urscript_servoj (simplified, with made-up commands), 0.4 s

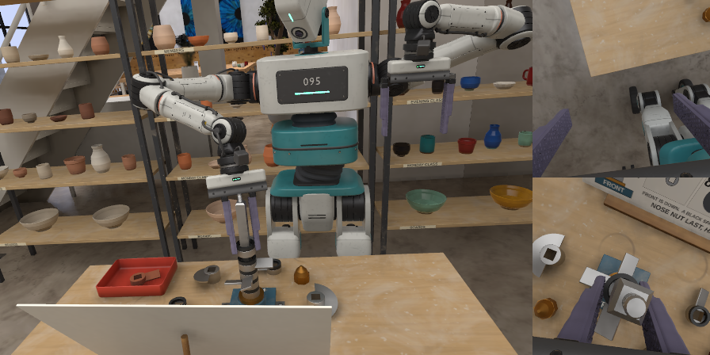R joints 100 40 -111 104 78 -60 -130, 534 -151 168, 32 11 -94, 32 -95 0, 41. L joints 138 64 -108 130 -58 97 -115, 300 249 358, 0 0 -100, 0 -100 0, 128. Torso joints 395. Base. Camera 1204 22 587, -92 -16 -35, -14 99 -8
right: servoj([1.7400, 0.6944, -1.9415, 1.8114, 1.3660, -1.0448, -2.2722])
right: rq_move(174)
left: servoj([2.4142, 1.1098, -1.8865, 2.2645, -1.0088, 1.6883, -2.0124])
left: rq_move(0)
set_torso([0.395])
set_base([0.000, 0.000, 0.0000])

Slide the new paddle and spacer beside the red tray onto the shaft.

right: servoj([1.7153, 0.6903, -1.9494, 1.8044, 1.3385, -1.0256, -2.2621])
right: rq_move(196)
set_base([0.000, 0.000, 0.0002])
